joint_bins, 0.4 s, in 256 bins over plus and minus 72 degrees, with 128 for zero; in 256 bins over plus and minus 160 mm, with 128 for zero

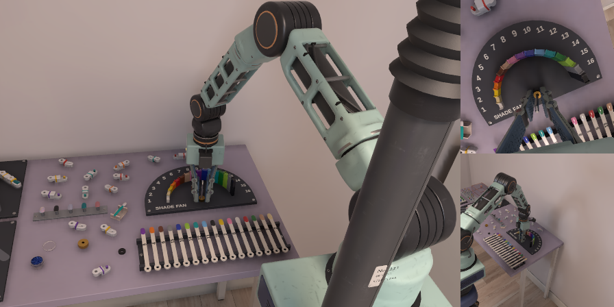R joints -13 60 4 85 -7 34 31, 564 154 812, 0 0 -100, -17 -98 0, 17. Torso joints 438. Base. Camera -345 382 1626, 77 -25 -58, -25 -96 9

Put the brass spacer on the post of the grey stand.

128 128 128 128 128 128 128 59 128 128 128 128
